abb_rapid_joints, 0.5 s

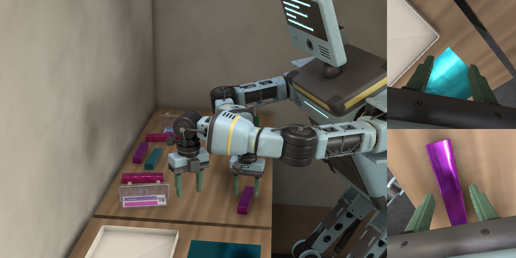R joints 110 11 -92 102 -99 89 32, 418 22 44, 0 -1 -100, 86 -51 1, 55. L joints 122 17 -86 53 89 -96 -44, 657 165 158, -1 1 -100, -99 -17 1, 55. Torso joints 385. Base. Camera 1060 1621 950, -26 -89 -37, -96 28 0
T_ROB_R: MoveAbsJ [110.0,10.5,-91.8,101.8,-98.9,89.2,32.0], vmax, fine, tool0;
T_ROB_R: g_MoveTo 55.5;
T_ROB_L: MoveAbsJ [121.8,17.0,-86.0,53.1,89.4,-96.4,-43.9], vmax, fine, tool0;
T_ROB_L: g_MoveTo 54.7;
Set_torso [384.9];
Set_base [0.0,0.0,0.0];

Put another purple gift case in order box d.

T_ROB_R: MoveAbsJ [109.1,10.5,-92.5,101.5,-99.9,88.4,31.8], vmax, fine, tool0;
